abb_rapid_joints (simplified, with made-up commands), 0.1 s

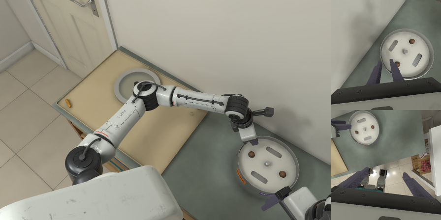R joints 119 31 -79 88 -64 115 -114, 416 -144 1155, 0 0 -100, 0 -100 0, 128. L joints 80 35 -72 86 70 -78 25, 624 148 922, 40 -18 -90, -40 -92 0, 30. Torso joints 316. Base. Camera 155 -80 1808, 22 48 -85, 89 -46 -3
T_ROB_R: MoveAbsJ [118.9,30.6,-78.7,88.0,-63.6,115.2,-114.0], v10, fine, tool0;
T_ROB_R: g_MoveTo 128.0;
T_ROB_L: MoveAbsJ [79.6,34.8,-71.9,85.9,69.6,-77.9,25.4], v10, fine, tool0;
T_ROB_L: g_MoveTo 29.7;
Set_torso [316.2];
Set_base [0.0,0.0,0.0];

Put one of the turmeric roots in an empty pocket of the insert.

T_ROB_L: MoveAbsJ [76.9,42.2,-70.4,88.5,71.9,-76.4,18.3], v400, fine, tool0;
Set_base [-0.2,0.0,0.0];
